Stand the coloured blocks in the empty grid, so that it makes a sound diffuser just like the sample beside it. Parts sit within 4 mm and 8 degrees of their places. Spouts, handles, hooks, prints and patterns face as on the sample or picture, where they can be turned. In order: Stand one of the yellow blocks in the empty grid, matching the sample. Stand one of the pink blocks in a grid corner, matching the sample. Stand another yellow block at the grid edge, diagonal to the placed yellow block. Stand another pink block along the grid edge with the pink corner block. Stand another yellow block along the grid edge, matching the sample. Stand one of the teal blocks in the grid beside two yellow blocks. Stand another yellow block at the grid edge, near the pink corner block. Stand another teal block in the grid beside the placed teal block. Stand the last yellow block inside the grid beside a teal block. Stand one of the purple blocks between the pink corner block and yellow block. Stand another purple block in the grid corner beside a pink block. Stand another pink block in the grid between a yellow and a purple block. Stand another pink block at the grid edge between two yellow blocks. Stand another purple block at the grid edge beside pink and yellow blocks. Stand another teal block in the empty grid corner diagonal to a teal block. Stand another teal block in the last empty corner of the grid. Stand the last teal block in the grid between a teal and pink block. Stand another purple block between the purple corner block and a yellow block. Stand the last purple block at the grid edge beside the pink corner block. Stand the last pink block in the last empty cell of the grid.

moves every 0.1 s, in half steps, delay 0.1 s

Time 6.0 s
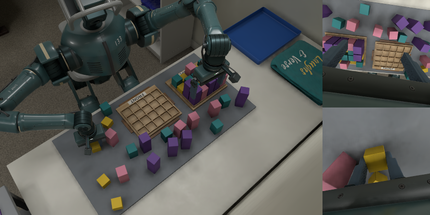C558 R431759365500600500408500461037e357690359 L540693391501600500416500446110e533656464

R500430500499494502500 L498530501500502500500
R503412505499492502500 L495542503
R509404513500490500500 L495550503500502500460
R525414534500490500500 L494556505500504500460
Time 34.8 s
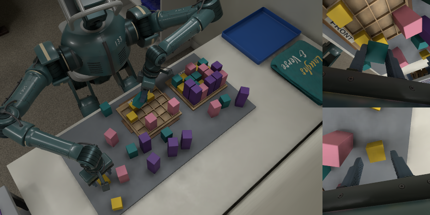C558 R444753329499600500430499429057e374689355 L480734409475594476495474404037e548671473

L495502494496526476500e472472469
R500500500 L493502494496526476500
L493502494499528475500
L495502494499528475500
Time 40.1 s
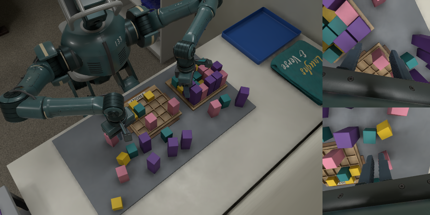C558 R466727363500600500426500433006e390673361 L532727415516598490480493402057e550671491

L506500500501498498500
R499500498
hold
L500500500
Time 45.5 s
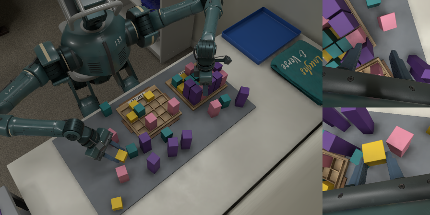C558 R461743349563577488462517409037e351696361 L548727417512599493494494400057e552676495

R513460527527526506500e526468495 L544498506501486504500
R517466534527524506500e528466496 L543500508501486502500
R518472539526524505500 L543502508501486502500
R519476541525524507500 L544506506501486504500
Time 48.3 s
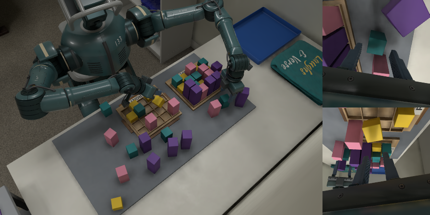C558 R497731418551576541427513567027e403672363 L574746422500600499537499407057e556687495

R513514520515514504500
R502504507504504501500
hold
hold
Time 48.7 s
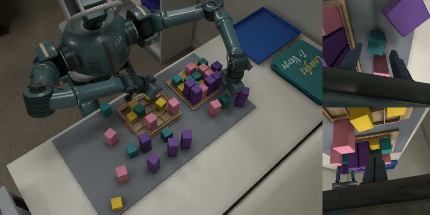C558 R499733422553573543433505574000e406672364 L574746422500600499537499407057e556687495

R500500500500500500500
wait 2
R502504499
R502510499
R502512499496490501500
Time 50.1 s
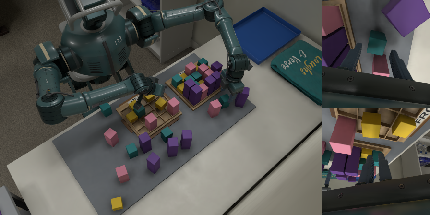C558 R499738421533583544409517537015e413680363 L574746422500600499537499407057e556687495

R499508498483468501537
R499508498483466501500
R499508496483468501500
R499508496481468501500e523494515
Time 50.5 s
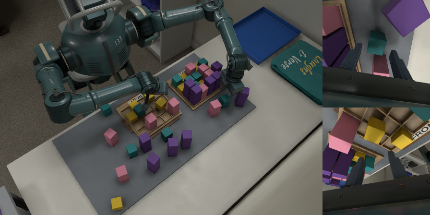C558 R499740421522589540402519510051e419682365 L574746422500600499537499407057e556687495

R499508496481466501500e522492517
R499508496483468501500e522494517
R499508496483468501500
R499508496483468501500
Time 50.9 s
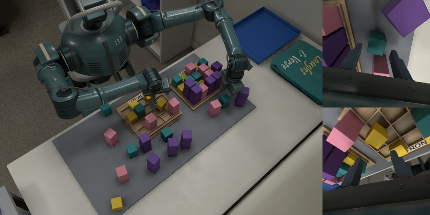C558 R498742419511595531404518479057e425681369 L574746422500600499537499407057e556687495

R501508496483468501500
R501508496483466501500
R502506494484468499500
R500506494484468499500
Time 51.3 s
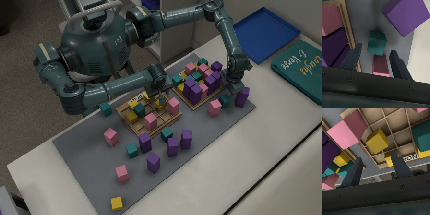C558 R499744419504598520412513454057e430681373 L574746422500600499537499407057e556687495

R500506494481468501500
R502506494481468501500
R502508494483468501500
R501508496485470502500
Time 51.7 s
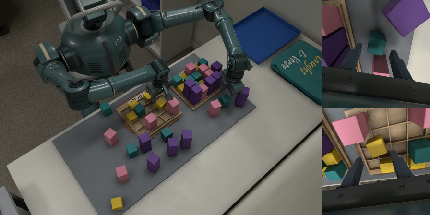C558 R499745417500600509425506435057e432680375 L574746422500600499537499407057e556687495

R503506497485472500500
R506508495490482499500e511492513
R506514495
R502512499
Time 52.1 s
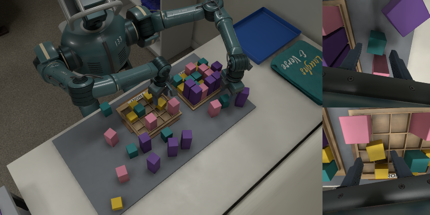C558 R500747416499600500437499423057e436679379 L574746422500600499537499407057e556687495

hold
R500500500
hold
hold
R500504500
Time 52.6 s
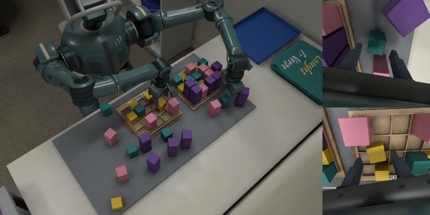C558 R500748416499600500436500423057e436679379 L574746422500600499537499407057e556687495

R500512500
R500524500500502500500
R501534498
R501534498
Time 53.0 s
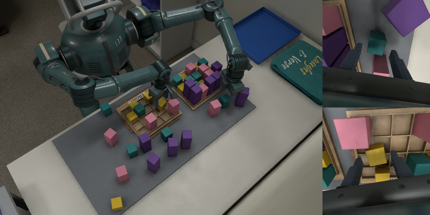C558 R500753416500600500436500423057e436682378 L574746422500600499537499407057e556687495

R500524500
R499514502
hold
hold
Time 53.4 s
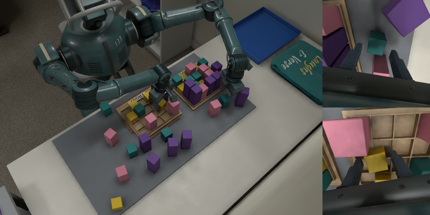C558 R500756416500600500436500423057e437683378 L574746422500600499537499407057e556687495

hold
R500498500500500500460
R500500500500500500460
R501500498500500500460
R501500498500500500460
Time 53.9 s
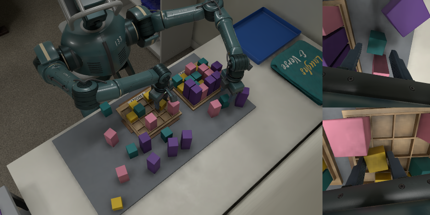C558 R500756416500600500436500423038e437683378 L574746422500600499537499407057e556687495

R500500500500500500490
R500500500500500500490
R499494502500502500490
R499482504500504500500
R501470513500508500500
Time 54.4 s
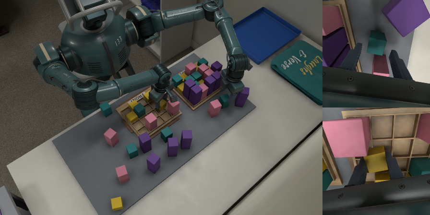C558 R500755416499600500435500424037e437682378 L574746422500600499537499407057e556687495

R504462537500518500500
R505464549500524500500
R502474542500520500500
R500484527500512500500
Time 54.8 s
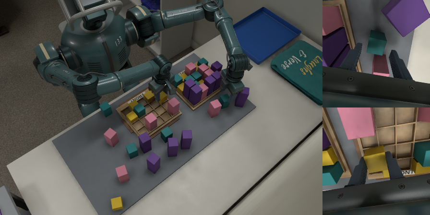C558 R500748423500600500427499432037e438679382 L574746422500600499537499407057e556687495

R501492511500506500500
hold
hold
R500508500 L500502500
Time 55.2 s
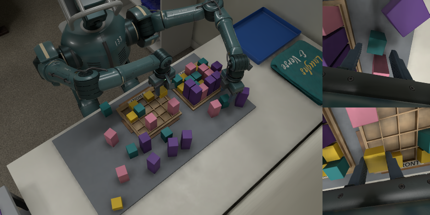C558 R501746426499600500422499437037e439677384 L574746422500600499537499407057e556687495

R500516500 L500508500501500498500
R500530500 L500518500
R500542500 L500524500
R500538500 L500526500
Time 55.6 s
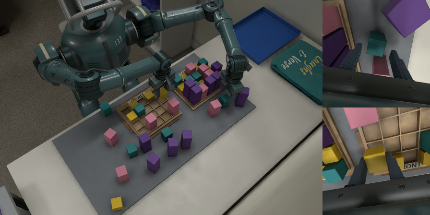C558 R501751426499600500423499437037e441680384 L574749422501600500537499407057e556688495

R500528500e504506501 L500528500
R500520500 L500528500
R500516500 L500526500
R500516500 L500522500e504518501
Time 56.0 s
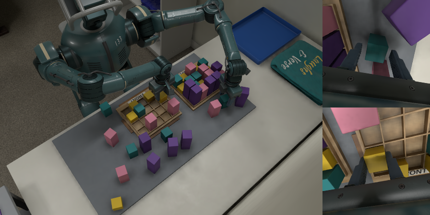C558 R501756426500600500423499437037e441681384 L574754421501600500537499407057e557689494

R500514500 L500514500e504518501
R500508500
L500502500
hold
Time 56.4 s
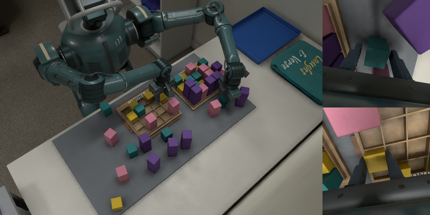C558 R501759426500600500423499437037e442683384 L574758422501600500537499407057e557692494

hold
R500502500500500500520 L500498500500498500460
L500498500500498500460
L500500500500500500460
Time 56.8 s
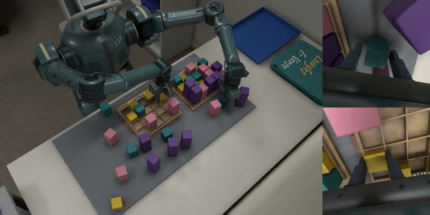C558 R500759426499600500423499437047e442683384 L574758422501600500538499407048e557692494

L500500500500500500460
L500500500500500500461
hold
R500498500
R500486500 L500492500
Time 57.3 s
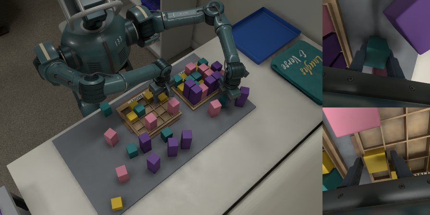C558 R501759426499600500423499437057e442683384 L574758422501600500538499407037e557692494

R499468496 L500482500
R494444484500502500500 L498466499
R488424469500506500500 L496450499500498500500
R481422449500508500500 L492432498500496500500
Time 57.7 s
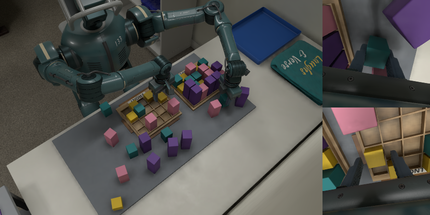C558 R500750424500600500422499438057e438677382 L574752422501600500538499407037e557690495

R474432430500508500500 L486418498500494500500
R470448416500508500500 L476414497502494501500
R469458406500510500500e438484461 L466412496502494501500e489464495
R466472403499510502500e440490464 L452418494500494500500e488462497
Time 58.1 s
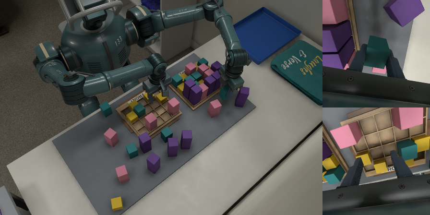C558 R494736408500600500418500443057e425673373 L570734421501600500542500409037e555684495

R464480400499510502500e442498464 L438426492500492500500
R465488398500510500500e443504465 L423444492500492500500
R465494398500510500500e446508470 L413460492500494500500
R465498398500510500500 L407476490499494502500
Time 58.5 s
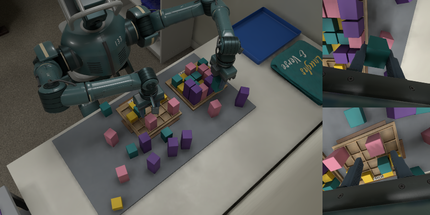C558 R487732385500600500414500450057e412673366 L555720419502600499547499412037e553677494

R466500401500510500500 L405490489501492502500
R465504398499510502500 L403502489501492502500
R465506398499510502500 L403510489499494502500e488476476
R465508398498510499500 L405516489500494500500
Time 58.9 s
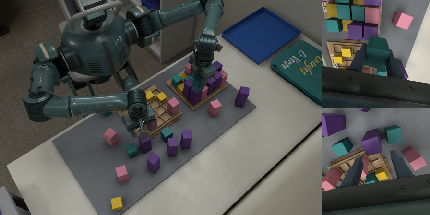C558 R479733363499600501410499456057e402677361 L534718417501600500552499414037e551673489

R466510401498510499500 L405518489500492500500
R465512398500510500500 L403522491499492502500
R464516400500508500500e486516490 L405522489499494502500
R466520401498508499500e492514493 L405520489499494502500
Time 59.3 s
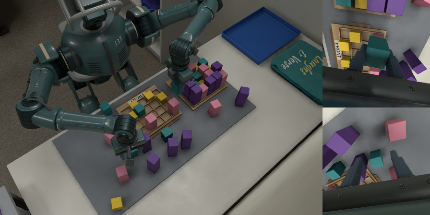C558 R472735343499600501407500462057e398681358 L515722415501600500556499417037e548669482

R468524403498510499500 L407520490499492502500e469470449
R466530403500510500500 L412526489499492502500
R466538407499510502500 L420532489500494500500
R473552421498510501500 L440536493500496500500
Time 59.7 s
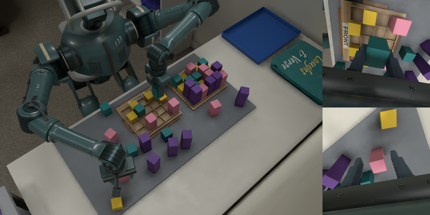C558 R463741319499600501405500470057e399687356 L492728413501600500561499420037e540662467

R480560438498508499500 L459536497499496502500
R490550464498506499500 L480528498
R498534487 L492518498500498500500
R499518498 L498510499
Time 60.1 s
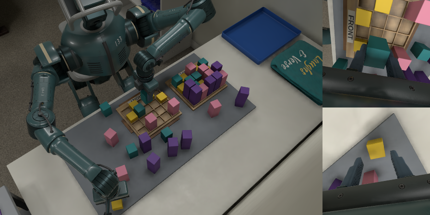C558 R460752308499600500403499475057e401693355 L485734412500600500562499422037e538663462

hold
R500500500500502500500
hold
R502500501 L500500500
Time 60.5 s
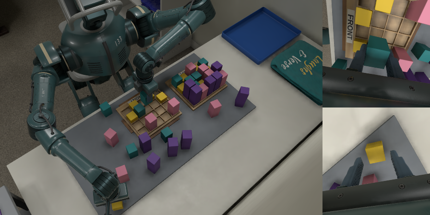C558 R459754307499600500403499476057e401695355 L484736412501600500563499422037e538663461

R502502501 L501510502
R502506501 L501524504
R500512500 L501548502e503512488
R500518500 L500566500498500501500e502518480
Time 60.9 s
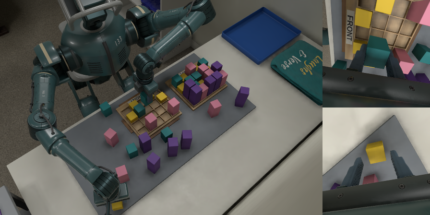C558 R460754307499600500403499476057e402695355 L484738412501600500563499422037e538664461

R500520500 L500558500e502518480
R500520500 L500542500
R500520500 L500528500500500500500
R500520500 L500520500
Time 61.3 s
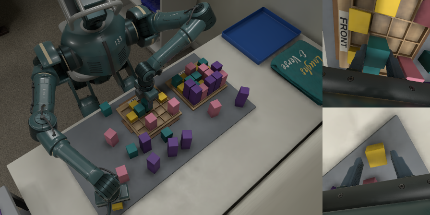C558 R460758307499600500403499476057e402697355 L484751412500600499563499422037e539667457

R500516500 L500516500
R500510500 L500514500
hold
hold
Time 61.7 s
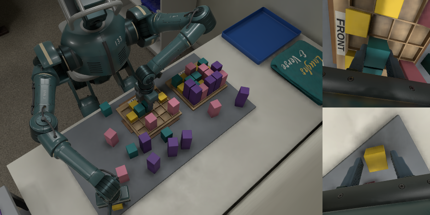C558 R460762308499600500403499476057e402698355 L484755412500600499563499422037e539669455

R500500500
hold
R500500500500500500460 L500500500500500500520
R500500500500500500460
R500500500500500500460
R500500500500500500460
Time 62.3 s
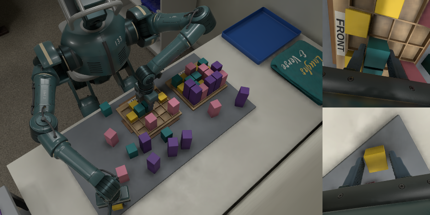C558 R460762308499600500403499476047e402698355 L484755412500600499563499422048e539669455

R500500500500500500462
hold
R500498500
R500490500 L500490500
R502478501500498500500 L502478501
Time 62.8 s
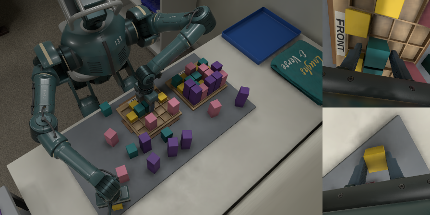C558 R460762308499600500403499476037e402698355 L484755412500600499563499422057e539669455

R501456502 L508458500
R502436507500496500500 L516440501500502500500
R506418516500492500500 L542432506500510500500
R509406527500490500500 L569434507500520500500
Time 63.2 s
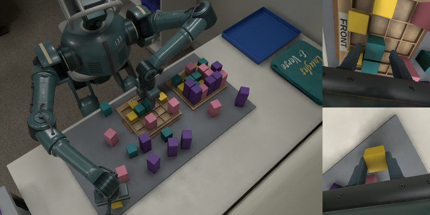C558 R460753308499600500403499474037e401694355 L486746412500600499562499422057e540667460

R514404544500488500500 L587446508500524500500e532510576
R518416559502488501500 L595460511501524498500e529516571
R523432573502490501500 L601468510501522498500e529524565
R529446586500490500500 L605474512500522500500e526528562
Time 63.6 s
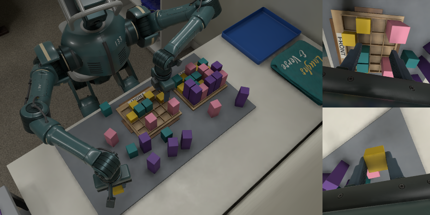C558 R464731319499600500406499465037e399682358 L507733414500600499547499412057e549670480

R531464594500488500500e492466512 L605480512500524500500
R532480599502488501500e499472512 L605482510501524498500
R533492601502490501500 L605482510501524498500
R533502601502490501500 L604484509501524498500
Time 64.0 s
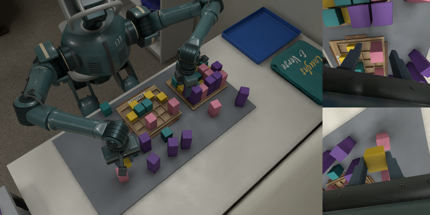C558 R470724338499600499409499458037e398676360 L527728417499600499533499406057e552675488

R533510601500488500500 L605484510501524498500
R533514601500488500500 L607484510501524498500
R531516601502490501500 L607486510501524498500e502506509
R532516599502490499500e533488516 L604490509501524498500
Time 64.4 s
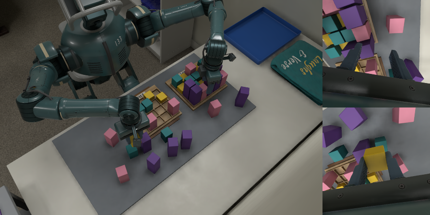C558 R478726363499600499414498450037e403674362 L554724419499600499513499401057e554681494

R531518601501488498500 L605494510501524498500
R532518599500488500500 L605502510501524498500
R534516599502490501500 L605510510501524498500
R532516597502490501500 L600520508501524498500
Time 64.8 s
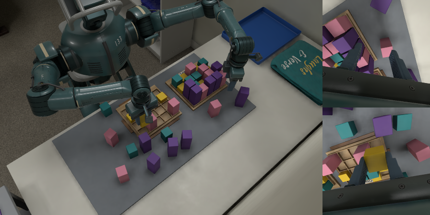C558 R484730382499600499418499443037e410672366 L574723422500600500497500400057e555682493

R526514582500490500500 L577534506501520498500
R522512569501492498500 L553542503499518498500
R515508548501496498500 L529538500499512498500
R508506529500498500500 L511526499500506500500
